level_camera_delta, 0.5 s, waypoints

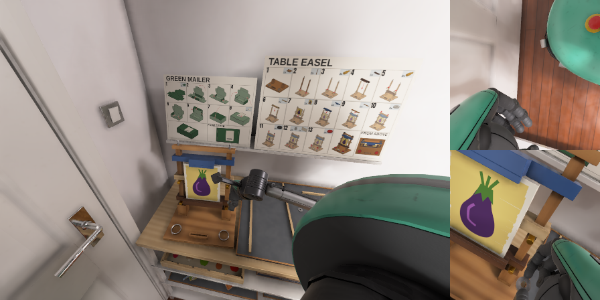R 27 470 371, -25 97 -6, 6 8 100, 8, tips 18 31 107, 18 61 108, 7 45 65, -10 42 57, -22 41 52. L -288 968 -306, 27 72 -64, 51 -67 -54, 25, tips 15 -27 124, 21 -67 126, 4 -66 125, -12 -68 122, -27 -70 109. Base. Head -36 31. Camera 1451, 1 53 85, 100 -1 0

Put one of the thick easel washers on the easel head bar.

R366369526500476500492t500502498i501495498m500500500r500500500l501500501 L500500500500500500501t500500500i500500499m500501500l500499500 B500500500 E500500
